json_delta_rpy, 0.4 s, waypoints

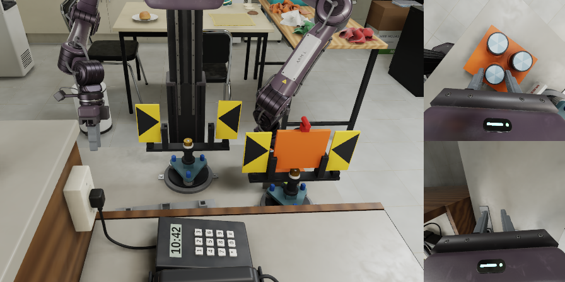R 377 -269 171, 34 0 -94, -94 -1 -34, 28. L 286 300 46, -20 28 -94, 81 58 0, 47. Base. Camera 1193 -2 764, -81 7 -58, 7 100 3

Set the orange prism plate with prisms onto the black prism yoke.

{"right": {"position": {"x": -0.2, "y": 0.1, "z": 0.1}}, "left": {"position": {"x": -0.3, "y": -1.6, "z": 6.5}, "rotation": {"roll": 0.0, "pitch": -1.5, "yaw": 1.1}, "grip": 0.29}, "base": {"forward": -0.1, "left": 0.1, "turn_left": 0.0}}
